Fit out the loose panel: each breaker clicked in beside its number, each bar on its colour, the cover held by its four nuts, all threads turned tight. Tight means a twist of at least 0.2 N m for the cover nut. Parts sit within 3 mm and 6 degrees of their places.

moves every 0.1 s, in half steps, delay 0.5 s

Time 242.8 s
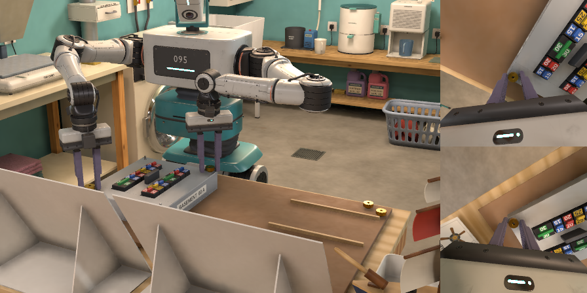C521 R411674631500600500590500543034e387592701 L493674663500600500404500471034e562609635

hold
hold
R500500500500508500500 L498500500500508500500
R500500500500548500500 L498500500500550500500e502492498
R500500500500592500500 L498500500500596500500
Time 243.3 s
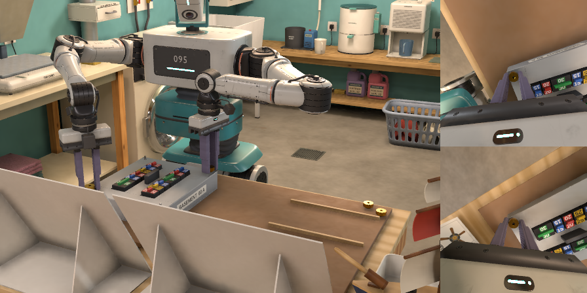C521 R411674631500600500590500543026e387592701 L493674663500600500437500422026e562610635

R500500500500612500500e506482498 L498500500500616500500
R500500500500614500500 L498500498500618500500
R500500500500614500500 L498500498500618500500
R500500500500616500500 L498500498500620500500
R500500500500616500500 L498500498500620500500
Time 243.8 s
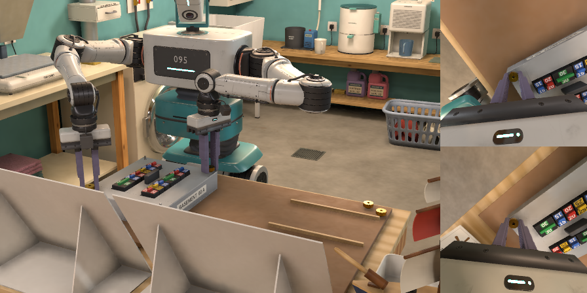C521 R411674631500600500598500518026e387592701 L493674664500600500419500441026e562609635

R500500500500614500500 L498500498502620500500
R500500500500616500500 L498500500502620500500e500496500
R500500500500616500500 L498500500500618502500
R500500500500618500500 L498500500500618502500
R500500500500618500500 L496500500500620500500
